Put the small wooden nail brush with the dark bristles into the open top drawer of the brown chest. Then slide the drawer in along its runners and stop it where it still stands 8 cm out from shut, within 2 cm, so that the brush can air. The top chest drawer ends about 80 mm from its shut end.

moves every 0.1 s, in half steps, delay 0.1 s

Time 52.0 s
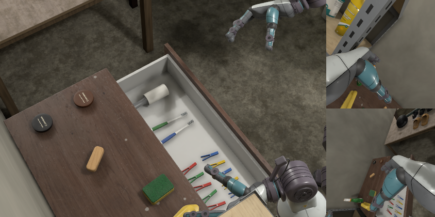C559 R562792486453533418425533557119t521486652i530630654m506630655e622828608 L518795359412524540540494592119t521513652i530370654m506370654e619886340

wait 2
L495500504
L490502513501502498500
L482504522501504498500
L475506529501504498500e489492503
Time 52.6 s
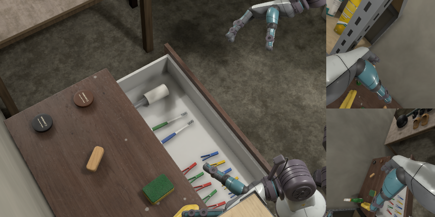C559 R562792486453533418425533557119t521486652i530630654m506630655e622828608 L516795361412525541541493591119t521513652i530370654m506370654e618885341

L469508535502506497500e487488502
L464510544503506495500e482486503
L459512552503508495500e477486507
L454514561501508494500e474484508
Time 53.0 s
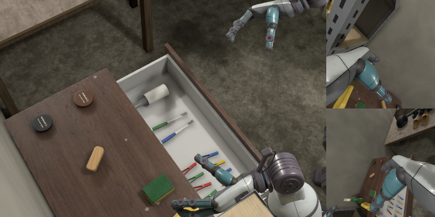C559 R562792485453533418425533557119t521486652i530630654m506630655e622828608 L509797371415526545545490589119t521513652i530370654m506370654e614882342

L451518569501510494500e473482510
L450520575501510494500e472480511
L448524578502510492500e469476512
L447528585501508491500e468472511
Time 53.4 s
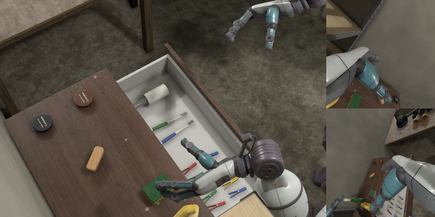C559 R562792485453533418425533557119t521486652i530630654m506630655e622828608 L499802386420530551550487586119t521513652i530370654m506370654e608878344

L446534589501508491500e467470513
L445536591500508488500e465466512
L448540590500508488500e467466513
L451544589497508489500e468464511
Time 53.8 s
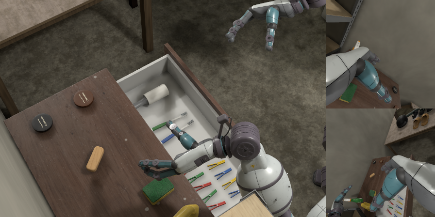C559 R562792486453533418425533557119t521486652i530630654m506630655e622828608 L487809405425537555553483583119t521513652i530370654m506370654e600871347

L452552588497506489500e469464512
L454554584496504488500e468458511
L457558579496504488500e470458510
L459562571495502490500e473458510
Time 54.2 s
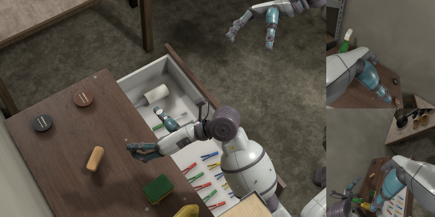C559 R562792486453533418425533557119t521486652i530630654m506630655e622828608 L478821423430544556554481582119t521514652i530370654m506370654e594862349

L461564561493500489500e473458510
L463566550492498490500e474454508
L465568542492496490500e477454507
L467566531491494492500e480454506
